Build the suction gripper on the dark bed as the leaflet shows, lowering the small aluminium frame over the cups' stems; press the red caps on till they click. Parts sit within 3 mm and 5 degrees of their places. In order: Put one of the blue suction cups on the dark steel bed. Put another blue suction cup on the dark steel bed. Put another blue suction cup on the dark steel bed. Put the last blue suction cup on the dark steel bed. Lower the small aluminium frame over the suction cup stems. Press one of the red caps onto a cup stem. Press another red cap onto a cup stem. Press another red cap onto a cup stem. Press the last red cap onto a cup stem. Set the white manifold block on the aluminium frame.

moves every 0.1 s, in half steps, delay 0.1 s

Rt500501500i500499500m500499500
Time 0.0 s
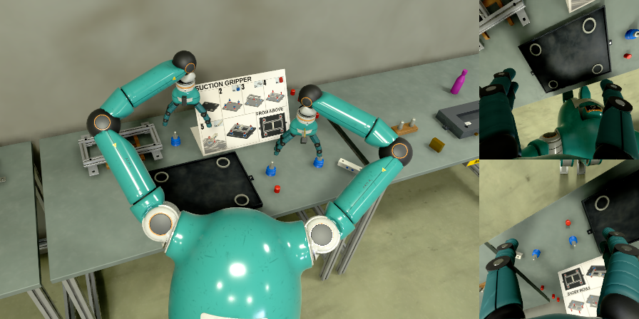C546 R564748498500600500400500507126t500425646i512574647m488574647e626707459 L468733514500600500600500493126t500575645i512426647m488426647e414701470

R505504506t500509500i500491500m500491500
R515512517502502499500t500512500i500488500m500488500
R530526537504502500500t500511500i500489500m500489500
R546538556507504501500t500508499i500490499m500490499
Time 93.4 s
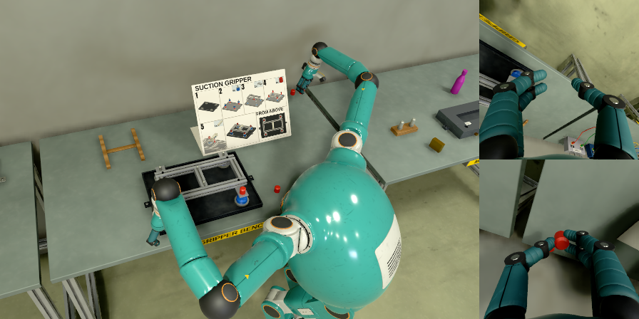C546 R595791653487598511437500423010t500487645i512515647m488514646e643734583 L458765419489599508443500418038t500528645i512473647m488473647e501728353

R491426414t500528483i500474487m500478489
R488448398t500530482i500473487m500477489e558508469
R488470389e556516470
R486488383t500529482i500473486e550516470
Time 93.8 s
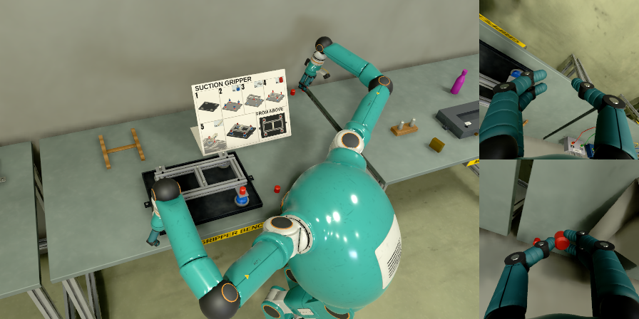C546 R593778632487598512437501423010t500488645i512515647m488514646e656735576 L458765419489599508443500418038t500528645i512473647m488473647e501727353

R480498381e540510473
R472502383497502499500e527510481
R461502386497506499500e510506493
R450502391496508502500
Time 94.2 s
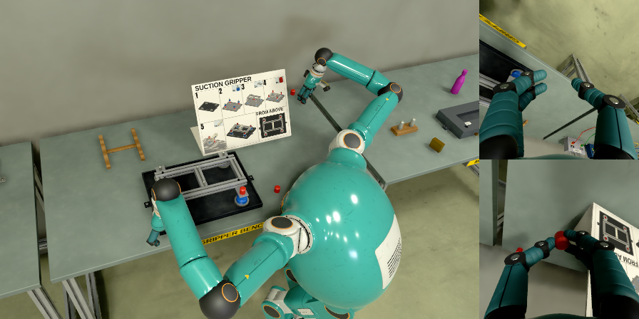C546 R587777607487598513435502424010t500488644i512515647m488514646e662737572 L458765419489599508443500418038t500528645i512473647m488473647e501728353

R439502396496512500500
R429502403497514499500
R417502411497516499500
R410502420498520501500
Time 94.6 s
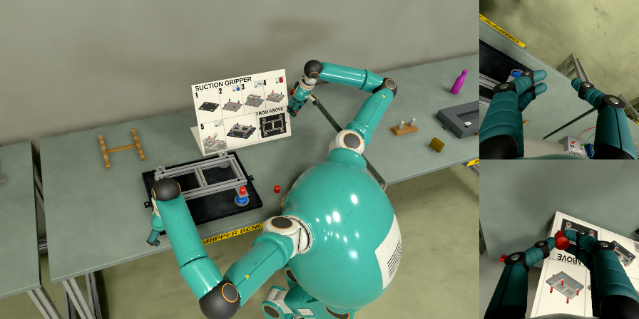C546 R572777585489598514427501432010t500488644i512515647m488514646e652733578 L458765419489599508443500418038t500528645i512473647m488473647e501728353

R405502427498522501500
R402500435498522501500e380466536
R399500439498524501500e372464524
R396500438498524501500t500526485i500474487m500479490e369466512
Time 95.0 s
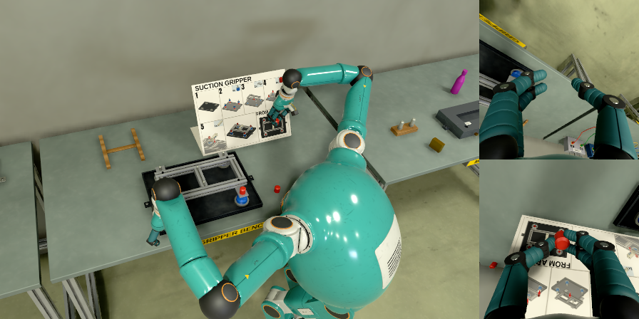C546 R550777570491598515416501445010t500488644i512515647m488514646e625726586 L458764419489599508443500418038t500528645i512473647m488473647e501727353

R399502439498524501500t500527485m500478490
R399498439501524502500t500526485m500479490
R397500440501524502500t500527485m500478490
R397502440499522503500t500524487i500476488m500480491e378484466
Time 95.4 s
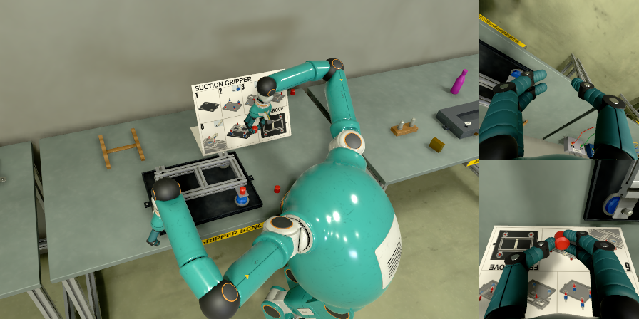C546 R527778557494598517408501462010t500488644i512515647m488514646e595721584 L458765419489599508443500418038t500528645i512473647m488473647e501727353

R400506441498522501500t500527485i500473487m500478490e385486456
R405510443500522500500t500528483i500472486m500477489
R417516450501518502500
R437524463501514502500
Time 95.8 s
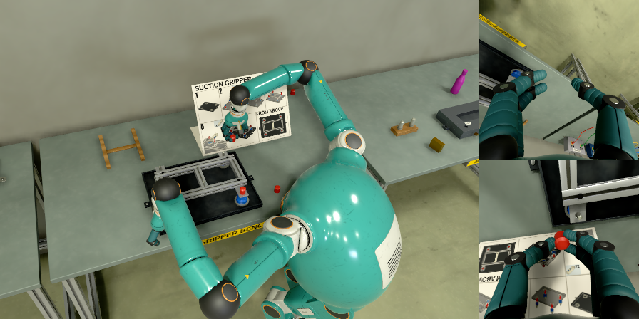C546 R506780544497598517403501477010t500488644i512515647m488514646e572720574 L458765419489599508443500418038t500528645i512473647m488473647e501727353

R464524479499508503500
R484522490499504503500t500526485i500474487m500479490
R495512498t500523488i500476489m500481492
Rt500520490i500479490m500484493
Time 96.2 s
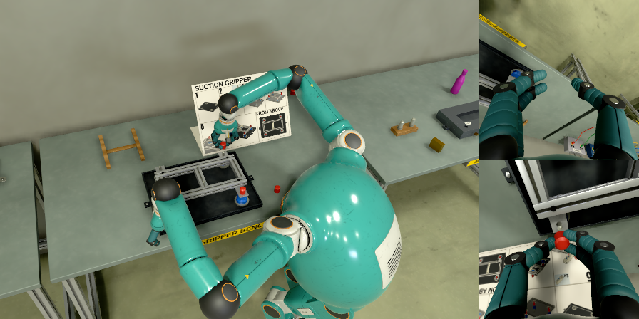C546 R501785541497599517402500481010t500488644i512515647m488514646e566722571 L458765419489599508443500418038t500528645i512473647m488473647e501727353

R500500500
hold
hold
R501504502494500501500
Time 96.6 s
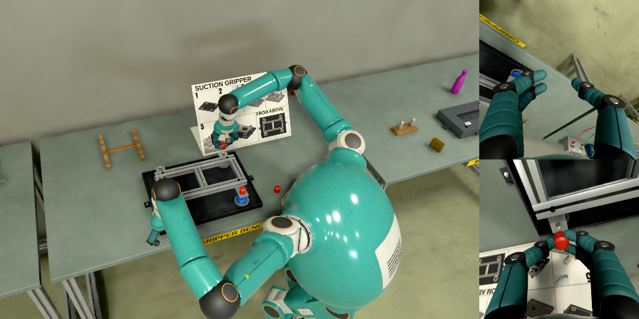C546 R501785541497599517402500481010t500487645i512515647m488514646e566722571 L458765419489599508443500418038t500528645i512473647m488473647e501727353

R503510503486500504500
R504516505481500507500
R504518505480500505500
R503520503488500503500
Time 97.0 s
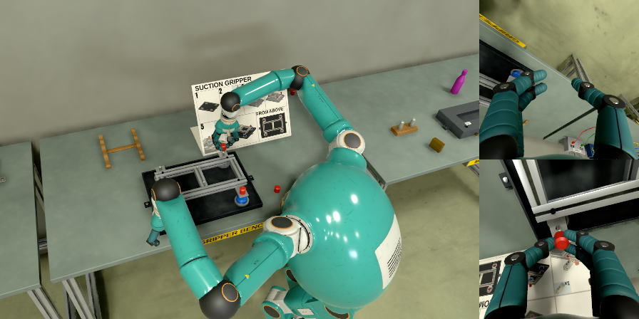C546 R502788542494600505402494482010t500487645i512514647m488514646e570726576 L458765419489599508443500418038t500528645i512473647m488473647e501727353

R500522500e504506505
R500522500498500501500e501504502
R500520500
R501522502
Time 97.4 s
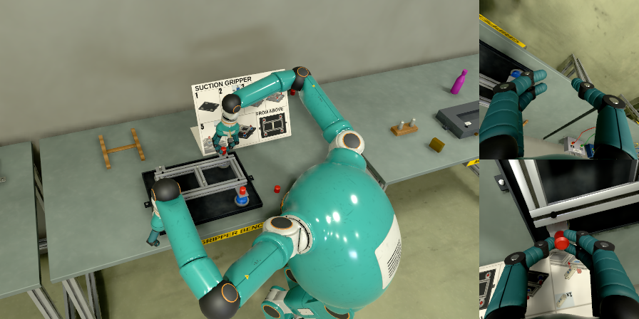C546 R502792542492600502402493482010t500487645i512514646m488514646e571728577 L458765419489599508443500418038t500528645i512473647m488473647e501728353

R500524500
R498520501
R500520500t500522489i500478490m500483493
R500524500t500525487i500476489m500481492
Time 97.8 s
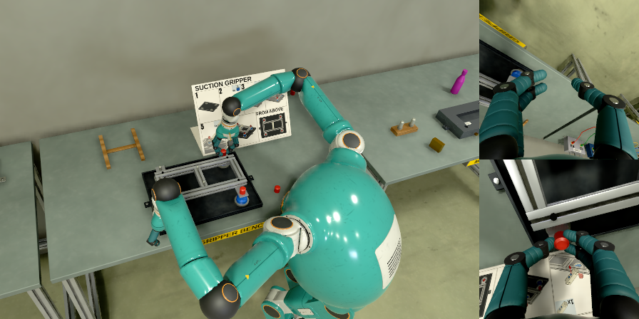C546 R502795541492600502402492482010t500487645i512514646m488514645e571729578 L458764419489599508443500418038t500528645i512473647m488473647e501728353

R499528503t500528484i500474487m500479490
R499528503t500530482i500474488m500478490
Ri500475488
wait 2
R501518502
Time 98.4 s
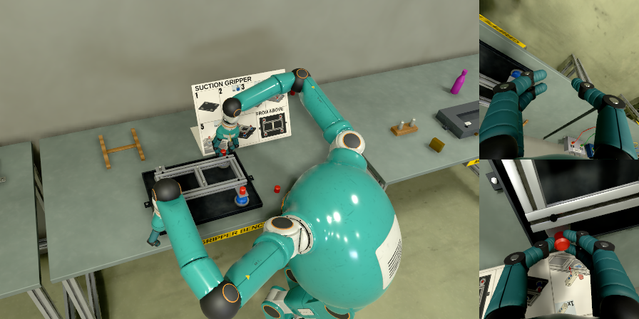C546 R502796541491600502402492482009t500488644i512514646m488514645e571730578 L458765419489599508443500418038t500528645i512473647m488473647e501728353

R501510502
R501502502
R501496502
R500494500
R500492500t500527484i500476488m500479490
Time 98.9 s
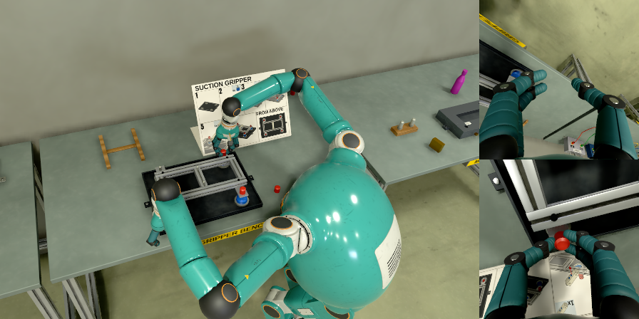C546 R502795542493600502402493482009t500488644i512514646m488514645e571729578 L458765419489599508443500418038t500528645i512473647m488473647e501728353

R500492500t500528484i500475489m500478490
Rt500529482i500474487m500477489
hold
hold
